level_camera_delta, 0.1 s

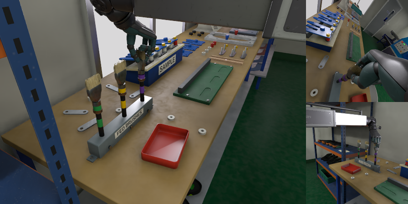R -40 261 694, 0 100 0, 80 0 60, 11, tips 15 33 121, 24 60 122, 6 59 122, -8 31 75, -17 31 66. Camera 480, 0 53 85, 100 0 0

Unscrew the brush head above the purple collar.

R501499501500465500489t502519492i499491497m500488495r500499497l501499496
